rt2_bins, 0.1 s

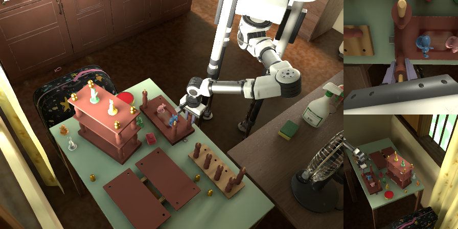R 575 -158 101, 0 0 -100, -32 -95 0, 24. Base. Camera 1466 -3 1276, -59 -17 -79, -33 94 5

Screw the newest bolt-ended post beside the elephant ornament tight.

0 128 128 128 127 129 87 165 128 128 128
